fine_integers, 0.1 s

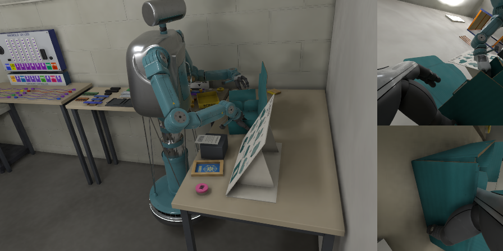R 488 -161 23, 70 -11 -71, -6 98 -21, 4, tips 21 37 123, 21 57 124, 5 55 124. L 455 166 114, 34 -71 -62, -21 59 -78, 92, tips 17 4 124, 22 -103 125, 5 -103 125. Base. Camera 462 -1526 811, -19 86 -47, 98 16 -12
48798,-16075,2270,-1715,23611,-2237,352,2084,3727,12349,2131,5652,12449,482,5506,12360,45507,16575,11390,-4964,26004,-12396,9244,1698,437,12429,2155,-10324,12487,451,-10291,12525,0,0,0

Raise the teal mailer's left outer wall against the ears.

48951,-16356,704,-1629,22960,-2449,0,1787,5715,11548,2022,4469,11964,449,5172,12189,45839,17144,8195,-5208,26326,-12346,9600,1543,858,12431,2147,-10273,12484,456,-10311,12523,-1,-1,-2
